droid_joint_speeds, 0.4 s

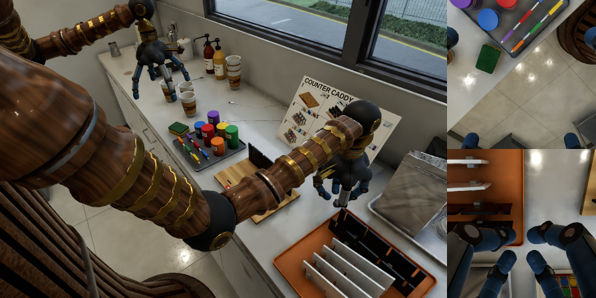R joints -9 19 10 84 -3 -102 -46, 678 -222 1001, 0 0 -100, 71 70 1, 28, tips 0 -24 179, 24 0 179, 0 24 179, -24 0 179. L joints -80 -54 82 127 57 -105 115, 443 464 1182, 0 0 -100, 0 -100 0, 195, tips 0 110 179, 110 0 179, 0 -110 179, -110 0 179. Torso joints 668. Base. Camera 174 -486 1641, 36 67 -65, 84 -54 -9

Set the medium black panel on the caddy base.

[0.34, 0.09, 0.07, -0.20, -0.04, 0.12, -0.43, 0.86, 0.000, 0.000, 0.000, 0.000, 0.000, 0.000, 0.000, 0.000, 0.000, 0.000, 0.000, 0.000, 0.00, 0.00, 0.00, 0.00, 0.00, 0.00, 0.00, 0.00, 0.000, 0.000, 0.000, 0.000, 0.000, 0.000, 0.000, 0.000, 0.000, 0.000, 0.000, 0.000, 0.000, 0.000, 0.000, 0.000]
